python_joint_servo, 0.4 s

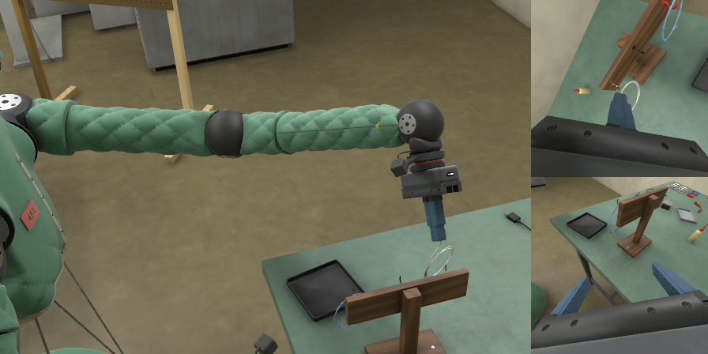R joints 19 47 24 112 87 -95 129, 678 -555 146, 56 59 -58, 82 -47 32, 110. L joints 85 -10 -50 44 -100 83 -104, 968 -324 216, 3 -62 -78, -45 69 -57, 0. Torso joints 482. Camera 616 -1241 1074, 4 80 -59, 99 -10 -8
right.servo_j([0.330, 0.813, 0.424, 1.951, 1.526, -1.659, 2.255])
right.gripper.move(0.110)
left.servo_j([1.490, -0.174, -0.877, 0.765, -1.740, 1.443, -1.821])
left.gripper.move(0.000)
torso.move(0.482)

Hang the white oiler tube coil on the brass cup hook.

left.servo_j([1.493, -0.177, -0.877, 0.762, -1.739, 1.442, -1.830])
